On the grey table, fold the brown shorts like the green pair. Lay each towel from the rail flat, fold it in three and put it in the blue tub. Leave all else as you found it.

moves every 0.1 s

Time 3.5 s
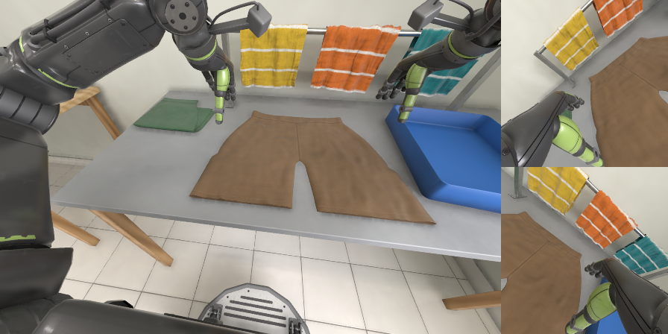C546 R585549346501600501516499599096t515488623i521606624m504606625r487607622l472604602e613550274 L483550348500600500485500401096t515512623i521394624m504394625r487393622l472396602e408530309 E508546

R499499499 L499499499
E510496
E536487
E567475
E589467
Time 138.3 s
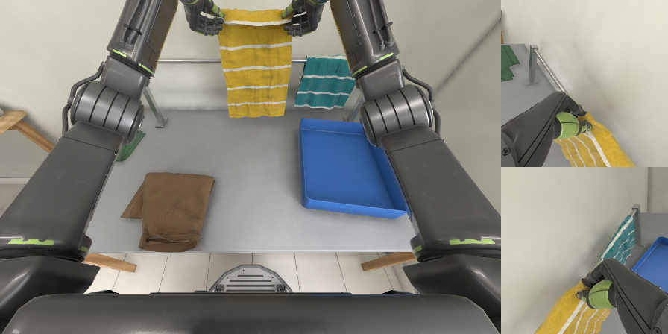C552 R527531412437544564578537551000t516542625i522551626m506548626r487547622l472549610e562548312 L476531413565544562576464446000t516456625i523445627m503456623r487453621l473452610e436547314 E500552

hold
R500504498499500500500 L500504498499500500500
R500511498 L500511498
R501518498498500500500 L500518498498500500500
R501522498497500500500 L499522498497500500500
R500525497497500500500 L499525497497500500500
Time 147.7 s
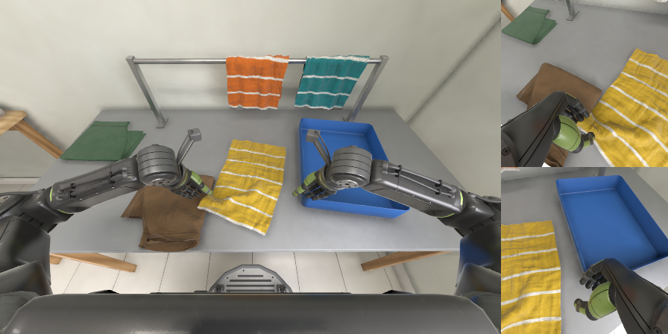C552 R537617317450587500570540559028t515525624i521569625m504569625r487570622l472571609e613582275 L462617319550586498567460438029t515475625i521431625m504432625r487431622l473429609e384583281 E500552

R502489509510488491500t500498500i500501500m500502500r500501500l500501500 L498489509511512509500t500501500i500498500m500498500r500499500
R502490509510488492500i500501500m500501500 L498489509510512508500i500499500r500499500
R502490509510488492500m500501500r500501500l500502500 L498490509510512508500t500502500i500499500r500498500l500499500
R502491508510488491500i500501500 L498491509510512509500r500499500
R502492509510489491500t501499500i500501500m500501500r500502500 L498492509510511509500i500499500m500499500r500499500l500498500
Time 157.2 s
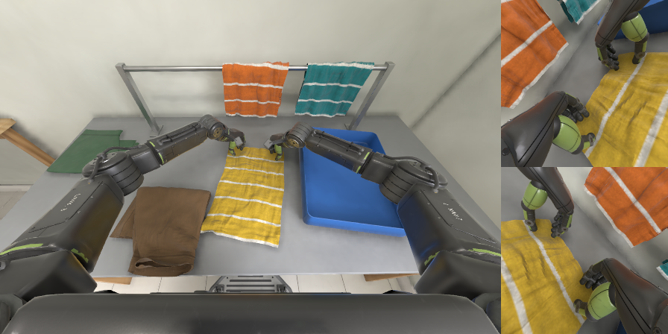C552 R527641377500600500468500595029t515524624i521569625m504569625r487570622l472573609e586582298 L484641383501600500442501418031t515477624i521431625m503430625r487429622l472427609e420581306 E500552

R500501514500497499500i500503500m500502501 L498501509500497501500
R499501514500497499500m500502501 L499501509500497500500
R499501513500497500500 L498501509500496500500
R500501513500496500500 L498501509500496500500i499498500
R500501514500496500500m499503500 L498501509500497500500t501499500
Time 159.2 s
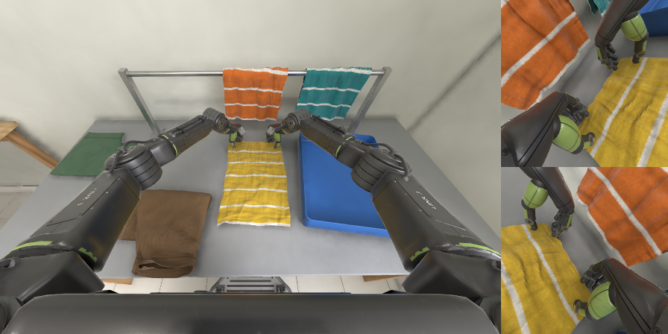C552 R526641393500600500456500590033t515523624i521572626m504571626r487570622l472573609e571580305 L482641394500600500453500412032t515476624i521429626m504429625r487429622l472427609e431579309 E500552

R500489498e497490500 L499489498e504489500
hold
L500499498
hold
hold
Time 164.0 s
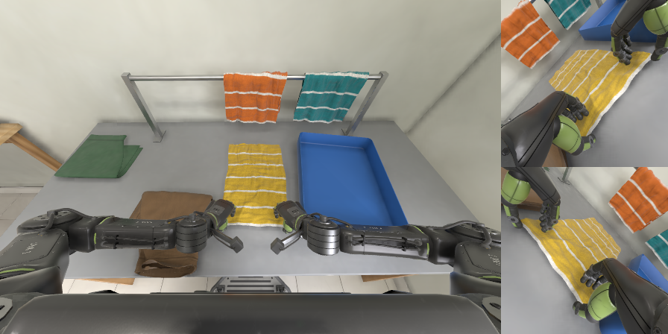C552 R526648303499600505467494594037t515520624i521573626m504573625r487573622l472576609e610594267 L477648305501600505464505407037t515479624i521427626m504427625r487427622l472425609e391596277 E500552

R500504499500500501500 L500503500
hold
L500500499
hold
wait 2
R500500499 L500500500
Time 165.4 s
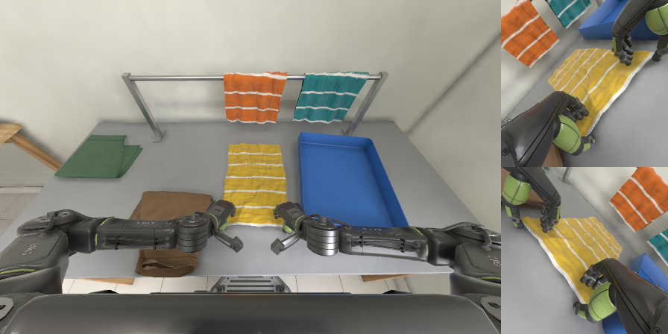C552 R525650303498600505467494594037t514521624i521573626m504573625r487573622l472576609e611595266 L478650305502600505464505407037t514479624i521427626m504427625r487427622l472425609e391597277 E500552

hold
Lt502501501
R500502500
Lt502502501
Rt501502500i500499500r500497500l500497500 Lt501498500i500503500m500503500r500503500l500503500
R500502500t501507499i500496500m500498500 Lt501495499i500504499m501502499r500507500l500507500
Rt501512498i500494499m500497499r500495500l500495500 L500502500t501489498i500506499m501503499
R500501501t502518496i500492498m500495499 L500502501t502483496i500508498m500504499r500505500l500505500
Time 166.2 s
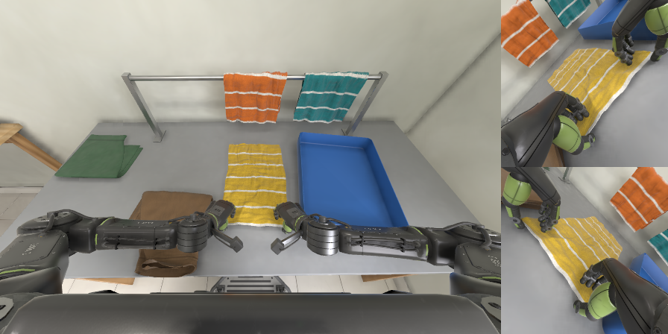C552 R525650303498600505467495594030t515525624i521569625m504571625r487570622l472572609e610595267 L478650305502600505464505407030t515475624i521431625m504430625r487432622l472430609e391597277 E500552

Rt502516496i500492498m500495499r500495500l501495500 Lt502482495i500509498m500505499
R499499501t501512496i500493498m500495499 L500501501t501486496i499508498m500505499r500503500l500503500
R499499501501500500500t501509497i500494499m500495499r500496500l500495500 L501500501m500504499r500503500l500503500
R499500501t500506498i500495499r500497500 L501500500t500496500i500504500m500504500r500503500l500503500
R499501500m500497500r500497500l500497500 L500501500t500497500i500503500r500503500l500503500
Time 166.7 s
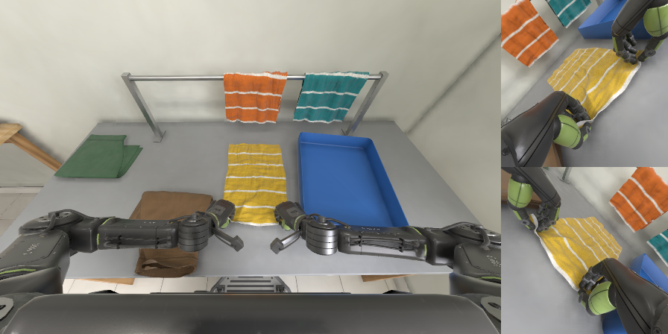C552 R525650304498600506467494594002t517544619i521559623m504564624r487564622l472565609e610595266 L478651306502600505464506407003t517457619i520441623m504436624r487437622l472435609e391597277 E500552

R499501500t500503500i500497500m500497500r500497500l500497500 L500501500t500496499i500504499m500504500r500503500l501503500
R499502500t500503500 L500501500t500494498i500504499m500504499r500504500l501504500
R500502501t500504500i500497500m500497500r500497500l500497500 L500501500500500500500i500504499
R500502500t500505499i500496499r500497500l500497500 L500502500i500505499m500504500l500502500
R500502500m500497500r500497500 L500502501t500494498r500501500
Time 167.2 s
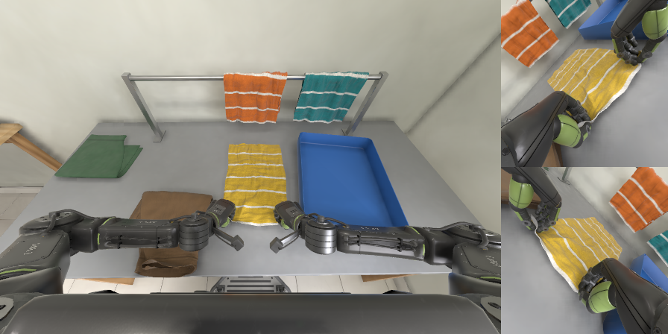C552 R525651305498600506467493594000t516546620i521556623m504560624r487559622l472561609e610595267 L478651307502600506464506407000t517457620i521443623m504441623r487442622l473440609e391597277 E500552

R500502500t500506498i500495499r500497500l500498500 Lt500493498i500505499r500501500l500501500
Rm500497500l500498500 Li500506499m500502500r500502500l500502500
R500502500t501506498 L500501500t500492497r500502500
Rt501507497i499494498m500497499r500498500l500498500 Lt500491497i500507498m500502500r500502500l500502500
Rt501508497 L500502500m500502500r500502500l500502500
Li500507498
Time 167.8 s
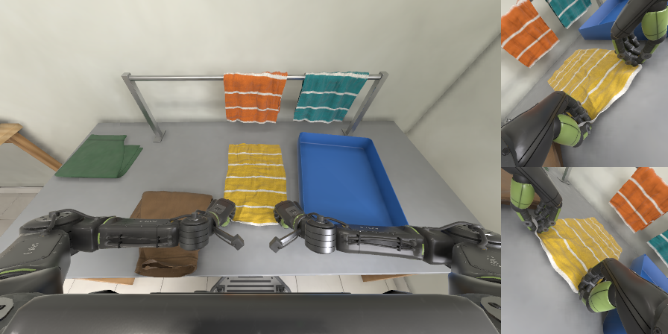C552 R525650305498600506467493594000t516546620i521556624m504558624r487555622l472558609e610595267 L478650307502600506464506407000t517457621i521443624m504444624r487444622l473443609e391597278 E500552

Lt500490496i499508497m500502499r500502500l500502500
Rm500497500l501499500
R501501500 L500501499t500489496
R501500501499500499500i500493498r500499500 L499499499499500501500
R501497501498501498500t501508497l500499500 L499497499498500501500
R500494502497501498500m500497499 L500494500498500501500i500510497
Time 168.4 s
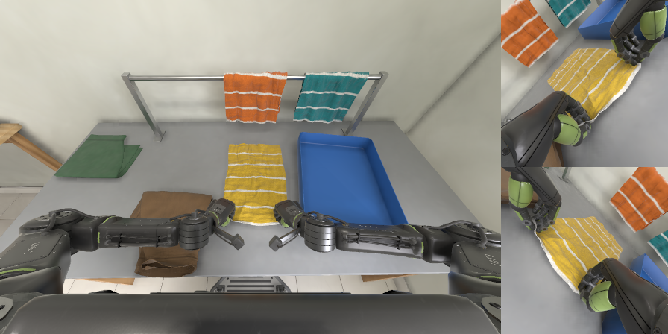C552 R525650305499600505468495595000t515547620i521556624m504556624r487554622l473556609e609595268 L478650307501600504464505407000t517456621i520442624m504445623r487446622l472444609e391597278 E500552

R500491503i499492498r500499500l500499500 L500491500499500501500m500502500
R500490503499500499500t502508497l500499500 L500490500499500501500r500501500
R500490503499500499500i499491497m501497499r500498500l500499500 L500490501t500489496l500501500
R500490503499499500500t502509496l500499500 L500490502499500500500m500502499
R500490504499500500500l500499500 L500490503499500500500t500488495i500511496r500501500l500501500
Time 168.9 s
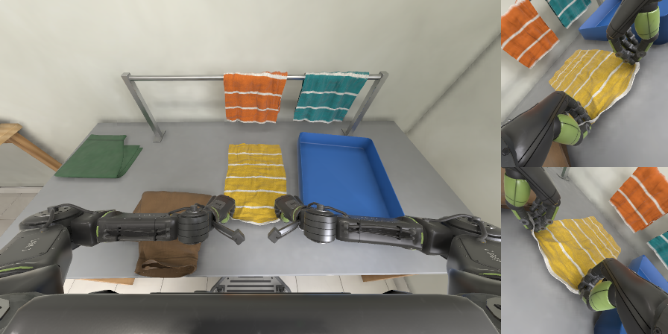C552 R525645307500600502467498595000t515548621i521555625m504555624r487552622l472555609e609593271 L478645307500600502464502407000t517456622i521442625m504446624r487447622l472445609e392595280 E500552

R500490504499500500500 L500490504499500500500l500501500
R499491504499500500500 L500491504499500500500
R500492503499500500500 L500492505499500500500
R500494502 L500493504499500500500
R500495502 L500495503
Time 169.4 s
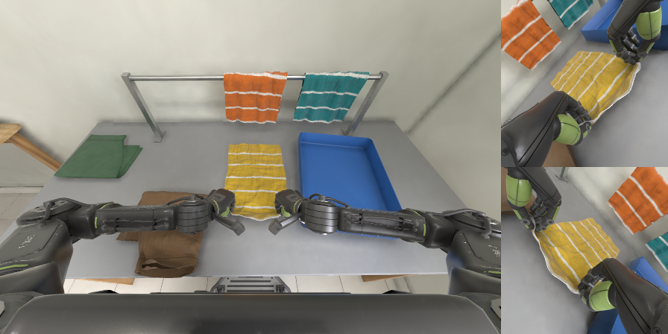C552 R525641309500600500468500595000t516548621i521555625m504555624r487552622l472554609e609591273 L478641310500600500464500407000t517456622i522443625m504446623r487448622l472446609e392593282 E500552

R500496501500500500500
R500498500
hold
hold
R500496502499500500500 L500495502499500500500
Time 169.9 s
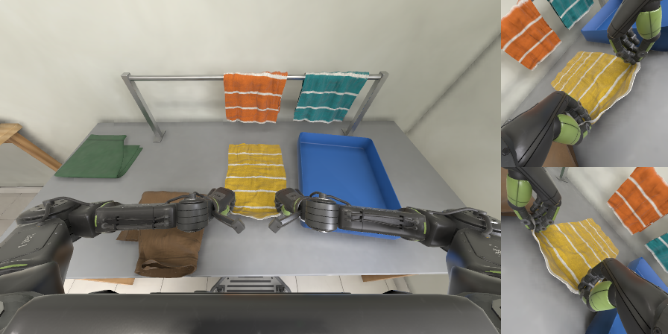C552 R525640310500600499467501595000t516548621i521555625m504555624r487552622l472554609e609591273 L478640310500600500464500407000t517456622i522443625m504446623r487448622l472446609e392593282 E500552

R500492505498500500500 L499491506498500500500
R501488510498500500500 L499488510498500500500
R501486514497500500500 L499487513497500500500e500487510
R501485516496500500500 L499485516496500500500
R501485518496500500500e498487512 L499485518496500500500
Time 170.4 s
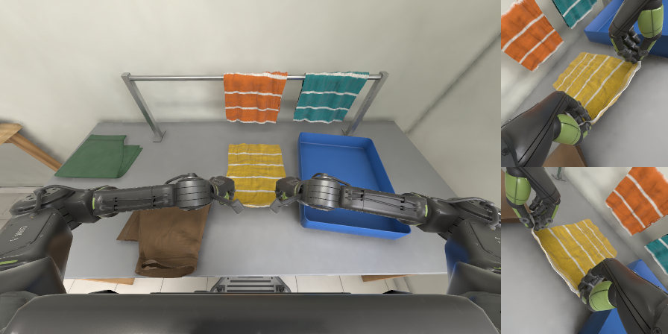C552 R526634317500600493468506594000t516548621i521555625m504555624r487552622l472554609e609587277 L478634318500600494464494407000t517456622i522443625m504446623r487448622l472446609e392587287 E500552

R501487520496500500500e497487513 L500488520496500500500
R500490521496500500500 L500490521496500500500
R500492522496500500500 L499491522496500500500
R500492523496500500500 L499492523495500500500
R500494523495500500500 L500494524495500500500
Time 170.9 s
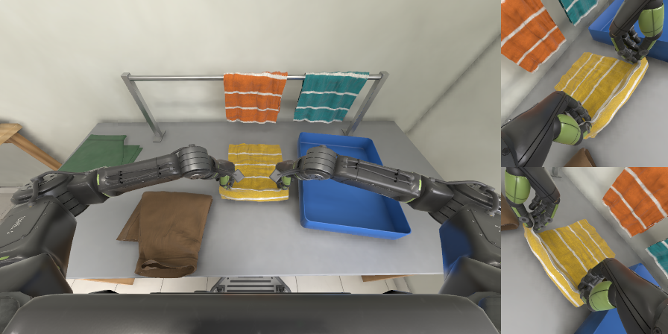C552 R526629329500599485468515593000t515548621i521555625m504555624r487552622l472554609e606582284 L478629330500599485464485408000t517456622i522443625m504446623r487448622l472446609e395582292 E500552

R501496524495500500500 L500496524495500500500
R501498524496500500500 L500498523496500500500
R500501523496500500500 L500501523496500500500
R500504523496500500500 L500504523496500500500
R500507523496500500500 L500507522496500500500
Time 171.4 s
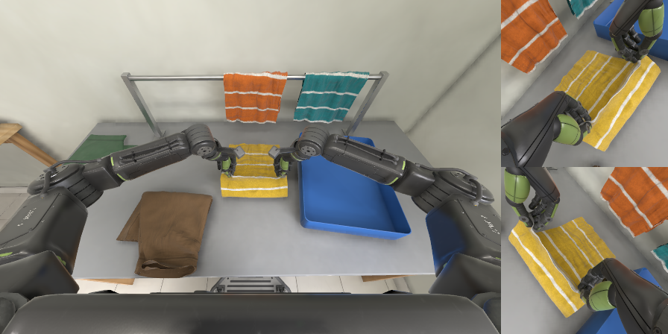C552 R527630342500597475467523592000t515548620i521555625m504555624r487552622l472554609e600580290 L478630343499597476464477409000t517456622i522443625m504446623r487448622l472446609e400580297 E500552

R500509522496500500500 L500509522496500500500e513498509
R500510521496500500500 L500510521496500500500
R501511519496500500500 L500511519496500500500
R501512518497500500500 L500513518497500500500
R500514517497501500500 L500514517497500500500
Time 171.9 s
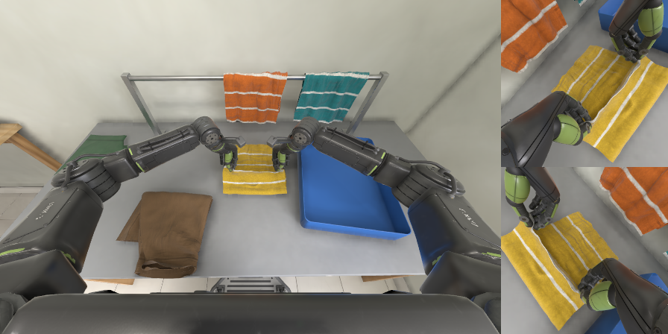C552 R527637353500595467467531589000t515548620i521555625m504555624r487552622l472554609e593582295 L478637354499595468464470412000t517456622i522443625m504446623r487448622l472446609e408581301 E500552

R500515516497501500500 L500515516497500500500
R500516514497500500500 L501515515497500500500
R500515512498500500500 L501515512497499500500
R500512508499500500500 L500512508
R500508505499500500500 L500508505499500500500
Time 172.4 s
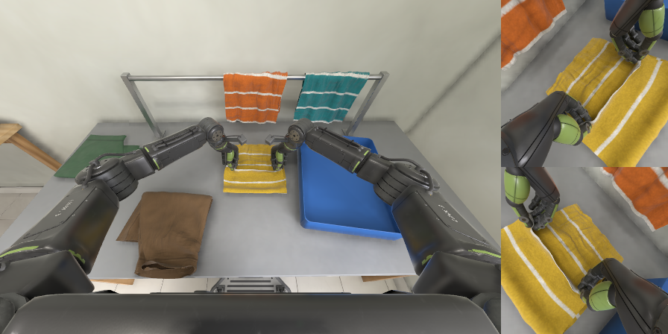C552 R527646360499593462468535588000t515548620i521555625m504555624r487552622l472554609e585584298 L479645361499593463465465413000t517456622i522443625m504446623r487448622l472446609e416584303 E500552

R500503502 L500503502
hold
L499499499501500500500
hold
hold
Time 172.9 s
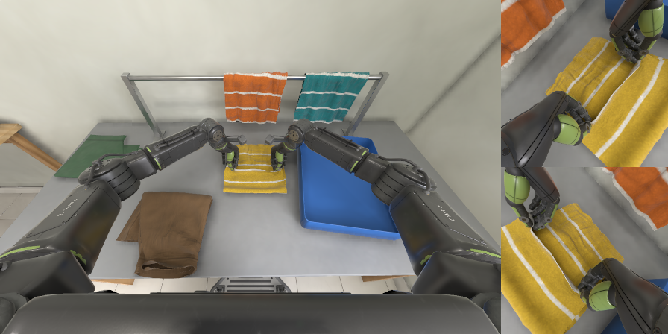C552 R527646360499593462468536588000t515548620i521555625m504555624r487552622l472554609e584585298 L479646361499593463464465413000t516456622i522443625m504446623r487448622l472446609e417584303 E500552

R500500501 L500500500
R500500502499500500500 L500500502499500500500
R500501504 L500501503
R500502505499500500500 L500502505499500500500
R500502505499500500500 L500502505498500500500
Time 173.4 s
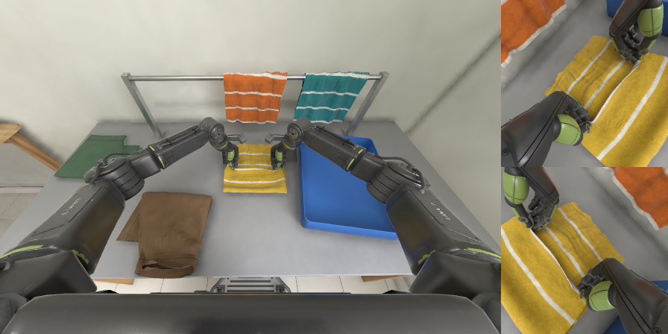C552 R528648363499592460468537587000t515548620i521555625m504555624r487552622l472554609e581585299 L479647363499592461464463414000t516456622i522443625m504446623r487448622l472446609e419584304 E500552

R500501505499500500500 L500501505
R500501504499500500500 L500501504
R500501502 L500501503500500500500
hold
R500499499
hold
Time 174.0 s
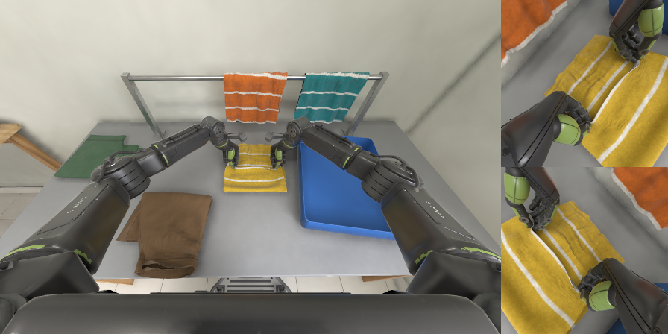C552 R528648364499591459468538587000t515548620i521556625m504555624r487552622l472554609e579585300 L479648365499591459464462415000t516456622i522443625m504446623r487448622l472446609e423584305 E500552

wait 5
Rt501506498i500493497m500498499r500501500l500501500 Lt500491496i499509497m500501500r500499500l500499500
Rt500496501i500500499m500503500r500506500l499506500 Lt500501500i499502499m500496501r500494500l500494501
R500498499501500500500t500484503i500507500m500509501r500511500l500511500e500496502 L500498499501500500500t499512502i499494500m500490501r501492499l500491500
Rt500480504i500510501m500510502r501508499l500509500 Lt499516502i500491500m500489501r500488500l500489500
R500497499502500500500m500507501r500509500l500508500 L499498500502500500500t499515502r500491500l501493500
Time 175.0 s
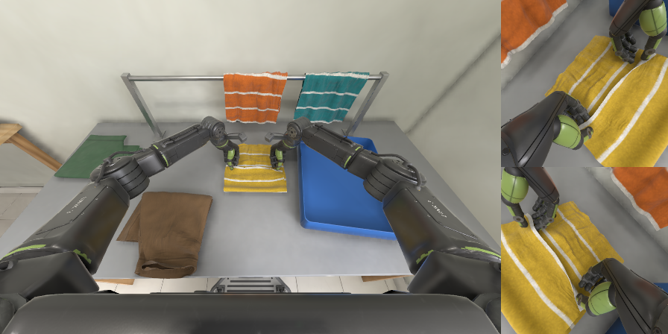C552 R528648365499592460468537587016t515532624i521563625m504564625r488561621l472564609e579584301 L479648365499592461464463414017t515468624i521436625m504436625r488438621l472436609e422584305 E500552

Rl500505500 L499498500t499508501l500494500
Ri500501500 L500498499501500500500
R500499499501500500500r500501500 L500498499501500500500t500500501r500499500
Lt500499500
R500498499
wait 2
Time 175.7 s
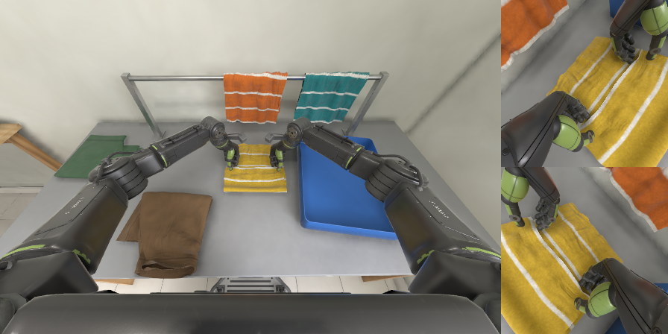C552 R528648365499592462468536588023t515528625i521566626m504565625r487566622l472568609e580584300 L479648366499593462464464414023t515472624i521434625m504434625r487434622l472432609e421584305 E500552

R500499502501500500500t500496500i500504500m500505500r500504500l500504500 L500499501502500500500t500505500i500496500m500496500r500496500l500496500
R500499504503500500500 L500498504503500500500
R499498506505500500500 L500498507504500500500
R500497508506500500500 L500497509506500500500
R500496510507500500500 L500496509508500500500
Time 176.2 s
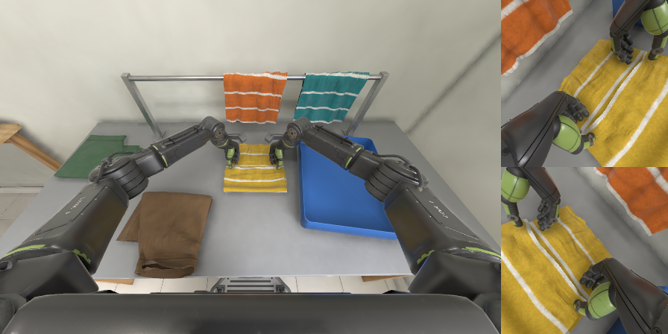C552 R528648368499595468467530590031t515524625i521569626m504570625r487570622l472572609e580584300 L479647369499595468464470412031t515477624i521430625m504430625r487430622l472428609e422584305 E500552

R500496511508500500500 L499495510508500500500
R500494510508500500500 L500494510507500500500
R500493509507500500500 L500493509507500500500
R500491507506500500500 L500491507506500500500
R500491506505500500500 L500491506505500500500
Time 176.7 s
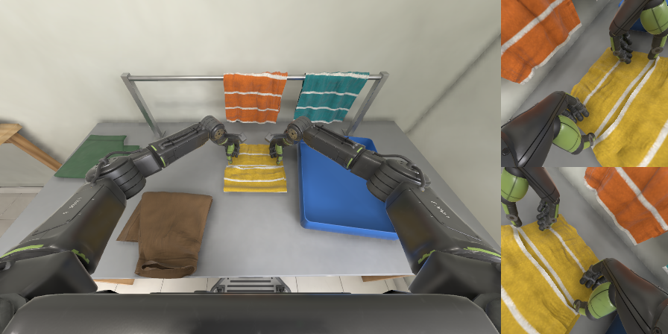C552 R528645374499598481467518593031t515524625i521570626m504570625r487570622l472572609e581584300 L479645375499598481464482408032t515477624i521430625m504430625r487430622l472428609e420583304 E500552

R500492505504500500500 L500492505504500500500e499495502
R499493503503500500500 L500494502503500500500
R499495500502500500500 L500496500
hold
R500499499
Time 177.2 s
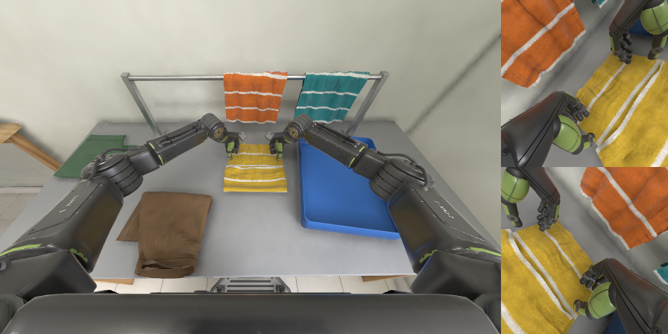C552 R528642376500599486468514594031t515524625i521570626m504570625r487570622l472572609e582583300 L479642377499599485464486408032t515477624i521430625m504430625r487430622l472428609e419582305 E500552

hold
B501500500
B507500500
R500499499 B517500500
B524500500
B521500500
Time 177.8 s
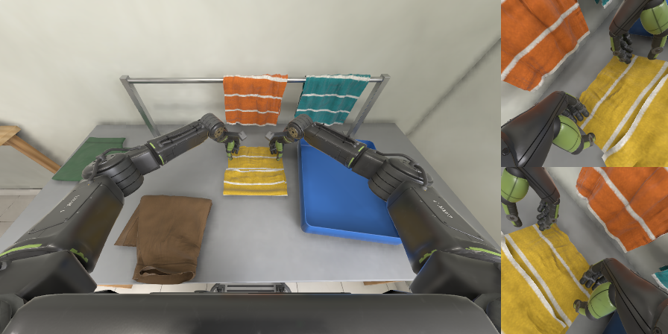C552 R528642377500599486468513594031t515524625i521570626m504570625r487570622l472572609e582583302 L479642378499599486464486408032t515477624i521430625m504430625r487430622l472428609e420582307 E500552

hold
hold
hold
hold
hold
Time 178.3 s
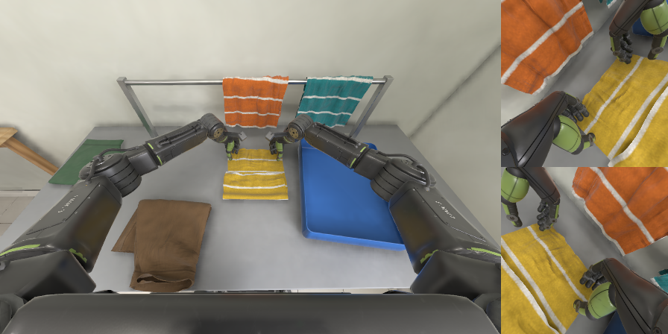C552 R528641376500599486467513594031t515524625i521570626m504570625r487570622l472572609e583583301 L479641377499599486464487408032t515477624i521430625m504430625r487430622l472428609e419582306 E500552

L500502504
hold
hold
hold
hold
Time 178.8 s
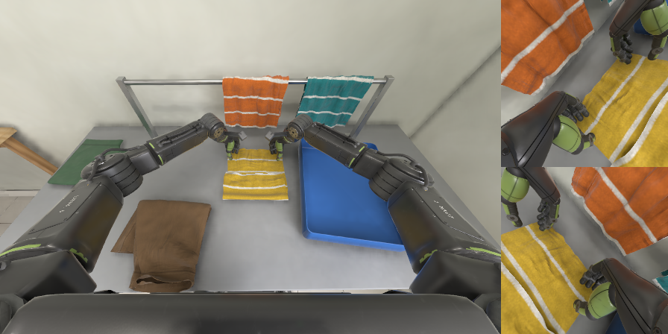C552 R528642376500599485467514594031t515524625i521570626m504570625r487570622l472572609e582583300 L479642377500599485464486408032t515477624i521430625m504430625r487430622l472428609e419582305 E500552

R500499503501500500500t500497500i500503500m500503500r500503500l500504500 L500499503501500500500t500503500i500497500m500497500r500497500l500497500
R500500509503500500500 L501500509503500500500
R499500514505500500500i500503500r500503500 L502501514505500500500
R500500517506500500500 L502501517506500500500r500499500
R500500518507500500500 L502501517507500500500
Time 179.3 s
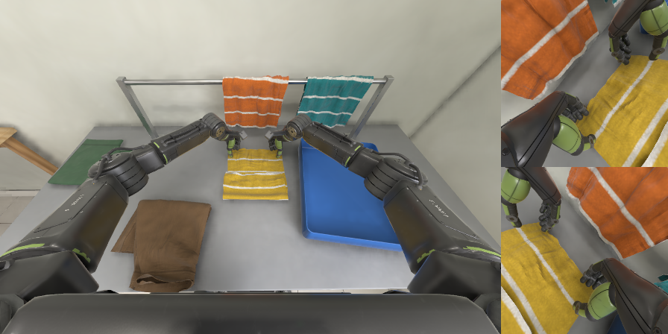C552 R528643382500600492468508594037t515521625i521573626m504573625r487573622l472576609e579583301 L480643384499600492464492407037t515479624i521427625m504427625r487427622l472425609e423582306 E500552

R500500518507500500500 L503500517507500500500
R500500514505500500500 L501500514505500500500
R500499509504500500500 L501500509504500500500
R500499504 L500499504
L500499500
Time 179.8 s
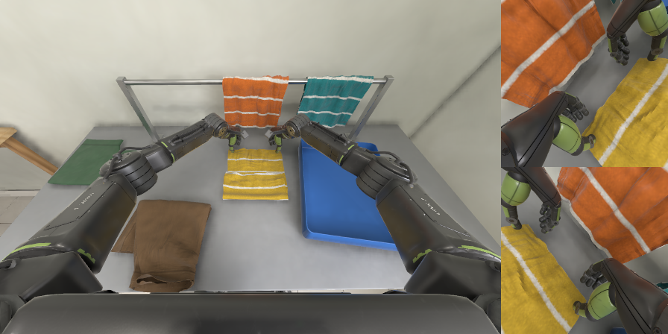C552 R528643390500600500467500595037t515521625i521573626m504573625r487574622l472576609e575584302 L481643391500600500464500407037t515479624i521427625m504427625r487427622l472425609e427582307 E500552

hold
hold
R500499499
R500501499 L500501499
R499502499 L500503499
R499503499 L500504498
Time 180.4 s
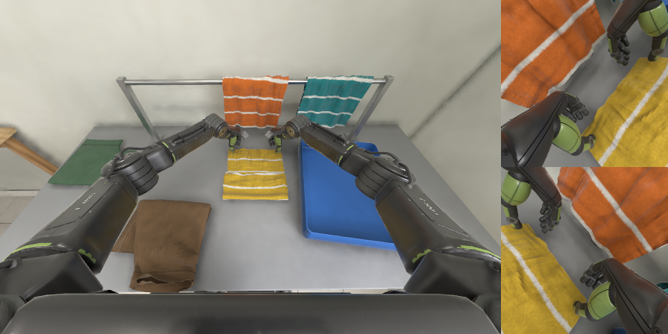C552 R528644390500600500467500595037t515521625i521573626m504573625r487574622l472576609e575584302 L481644391500600500464500407037t515479624i521427625m504427625r487427622l472425609e428583307 E500552

R500504499 L499504498
R500505498 L498504499
R500504498 L499504499
R500504499 L500505498
R500504499 L499505498
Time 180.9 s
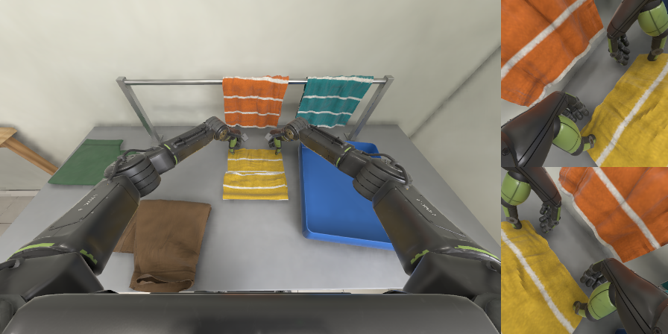C552 R528647390500600500467500595037t515521625i521573626m504573625r487574622l472576609e574585302 L481647391500600500464500407037t515479624i521427625m504427625r487427622l472425609e429584306 E500552

R500504498 L499504499499500500500
R500504498499500499500 L499503499
L500501498
R499499499500500500500 L500500498
hold
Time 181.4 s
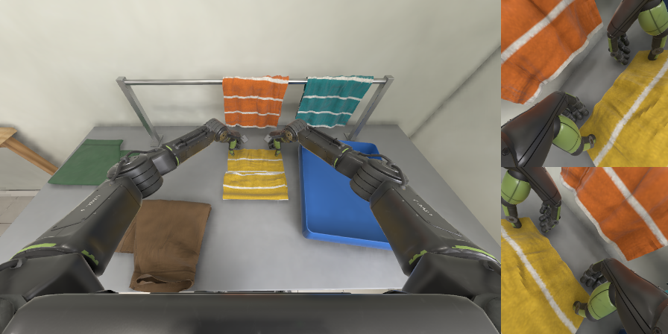C552 R528649390500600499467501595037t515521625i521573626m504573625r487574622l472576609e572586302 L480649391500600499464499407037t515479624i521427625m504427625r487427622l472425609e430585306 E500552

hold
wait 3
R500500499 L500500499
R500501499 L500501498
R500501498 L500501498
R500502498 L499502498
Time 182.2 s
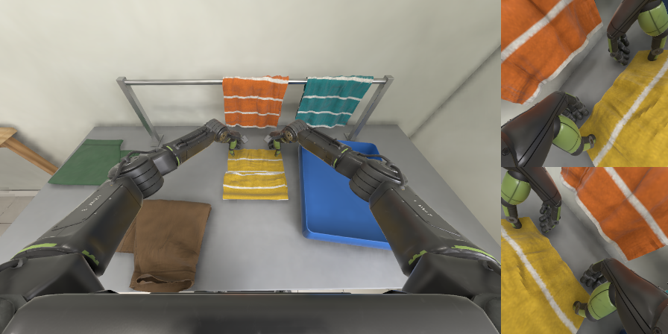C552 R528650390500600499467501595037t515521625i521573625m504573625r487574622l472576609e572586302 L480650391500600499464499407037t514479624i521427625m504427625r487427622l472425609e431585306 E500552

Lt501500500
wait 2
Rt500499499 Li499500501
hold
Rm499500500
R500502498 L499503498
Li500499500
Rt500501501r500496500l501495500 Lt500499500i500501500r500505500l500505500
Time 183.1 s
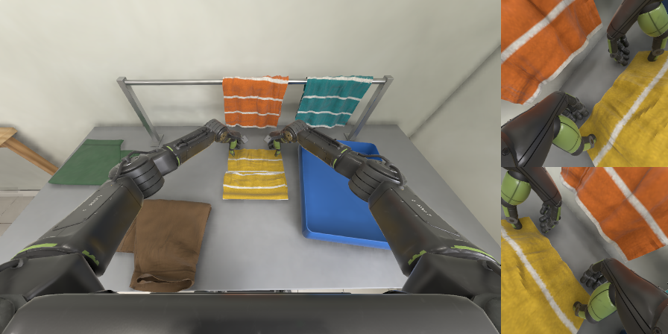C552 R528650391500600500467500595038t515520624i521573625m503573625r487574622l472576609e572586303 L481650392500600500464500407037t515479624i520428626m504427625r487427622l472425609e431585307 E500552

Rt501505500i500497500m501499500r500494500l501494500 Lt500494499i500504499m500501500r500507500l500506500
R501502497t501511498i500494499m501497499 L498502497t501488498i500507499m500503500
Rt502517496i500490498m500495499r500496500l500497500 Lt501483496i500510498m501504499
R501502496t501512497r500497500l500497500 L498502497t501489498r500502500l500502500
Rt501512497i500491498m500495499r500497500l500497500 L499502496t501488497i500508498m500505499r500503500l500503500
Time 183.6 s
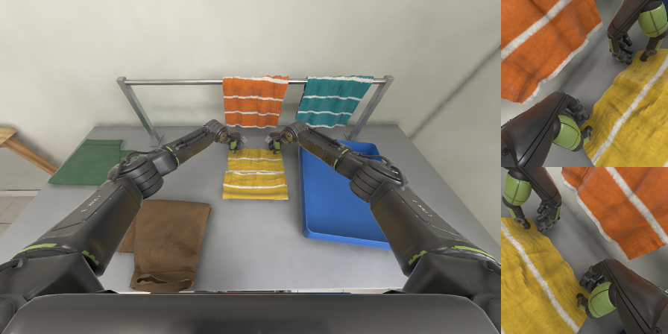C552 R528650390500600500467500594015t516536621i521563624m504568624r487566622l473568609e572586302 L480650391500600499464499407014t516463621i520437624m504431624r487434622l472432609e430585306 E500552

R501501496t500504500i500496500m500496500r500497500l500497500 L499501496i500506499m500505500r500503500l500504500
Rt500505499i500496500m500496500r500497500l500497500 L498501496t500493498i500506499m500505500r500503500l501504500
R501500497t500500501m500497501r500496500l500496500 L498501497t500496499i500504500m500504500r500503500l501504500
Rt500506499i499495499m500496500r500496500l500496500 L499502497t500496499i500504500m500504500r500504500l500503500
R501501497t500502500i500497500l500496500 L499502497l500503500
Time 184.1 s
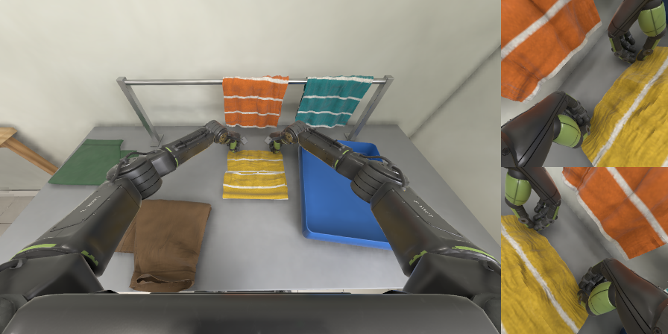C552 R528650389500600499467501594002t517542620i521557623m504562624r487561622l473563609e573587302 L480650390500600500464500407000t517456619i520444623m504438623r487440622l472437609e429586306 E500552

R501501497t500507498i500495499m500496500r500497500l500497500 Lt500496499i500504499m500503500r500503500l500503500
R501501497t500506498i500496499m500496500r500497500l500497500 L499503496t500495499i500505499m500503500r500503500l500503500
R501501497i500496499m500496500r500497500l500497500
R501501497t500505498i500495499r500497500 L498503496t501495499i500506499m500502500r500503500l500502500
R501502497t501505498m500498500l500498500 Lt501494498i500507498m500502500l500503500
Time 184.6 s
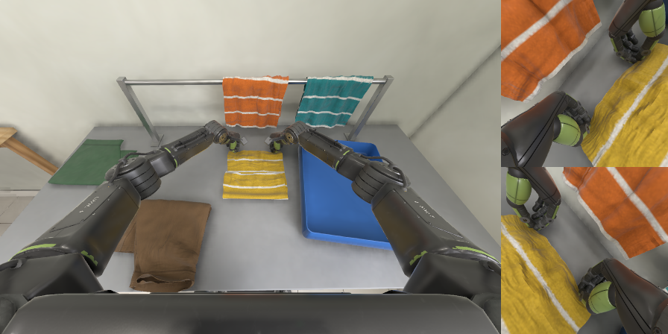C552 R528650389500600500467500594000t516545620i521555623m504557623r487556622l472558609e574587302 L480650390500600500464500407000t516454620i521445624m504442624r487444622l472441609e429586306 E500552

Rt501506498i499494498r500498500l500498500 L499503497m500502500r500502500
Rm500498500r500498500l500498500 L499503497t501493498i499508498m500503500r500502500l500502500
Rt501506498i499494498l500498500 Ll500502500
Rt501507498i500493498m500498500r500498500 Lt501492497r500502500
Rl500499500 Lt501491497i500509497m500502500r500502500l500502500
Ri500492498m500498500l500499500 Lr500502500l500502500
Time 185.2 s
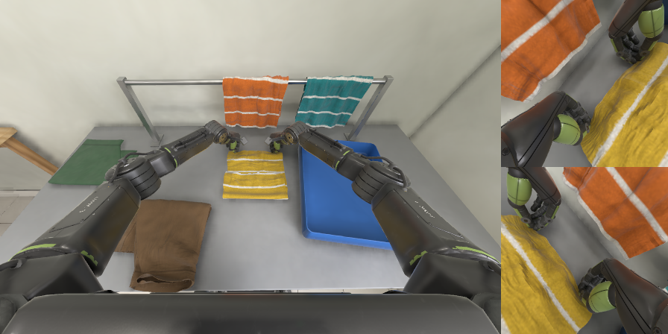C552 R528650389500600500467500594000t516546620i521555624m504554623r487553622l472556609e574587302 L480650390500600500464500407000t516454621i520445625m504445624r487447622l472445609e429586306 E500552

R501501498t501508497r500499500l500498500 L498502497t501491496r500502500
R501499498r500498500 L498501497t501490496i499510497m500502499r500502500l500502500
R501496499500500500500i499491497m500498499 L498498497
R501492499501500500500t501509497l500499500 L498494497501500501500i499511496m500502499
R500490498 L499492497t500504503i500505500m500502502r500504500l501504500
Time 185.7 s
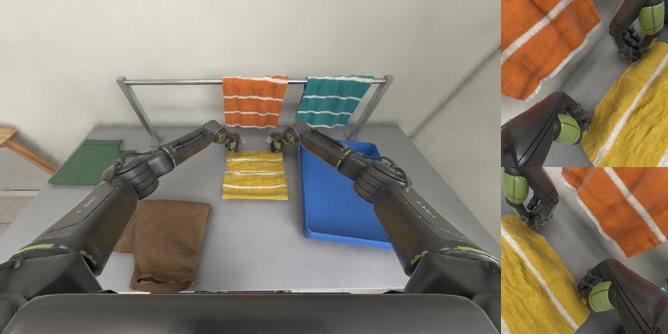C552 R529649389500600500467500595000t515546621i521554625m504553623r487551622l472554609e575586301 L479649389499600500464500407000t515453621i520445625m504447624r487449622l472448609e427585305 E500552

R499493498501500500500r500499500l500499500 L500493498501500500500
Rt502510496i499490497m501498500l500499500 Lt500502502i500506499m500503501
Rt500496503i500497501m500498502r500496500l501496500 Lt500497501i500507498m500505500
Ri500496500r500500499l500498500 Lt500495500m500505500
Rt500483502i500510499m500508500r500519501l500515500 Lt500505500i500493499m500488501r500485501l499490500
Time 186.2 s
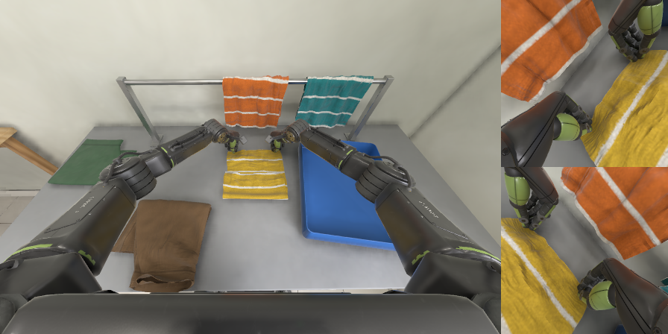C552 R529648389500600501467500595000t515543624i521554626m504551625r487549622l472550610e576586301 L479648389499600501464500407000t515458626i521449626m504451626r487453622l473451609e426585305 E500552

R499498498t500477501i500519500m500522501r499522500l500525500 Lt500522499i501481500m500482499r499475500l499474500
Ri500518500m500520500r500517500 L500498498t501521499i501480500m500478499r500477501l499475500
R500498497t500488500i500512500m500514500r501509499l501510499 L500498497t500516499i500484500m500485499r501490499l501484500
Rr501506500l501504499 L500498497r501494499l501494499
R500499497501500500500i500502500 L501499497501500499500
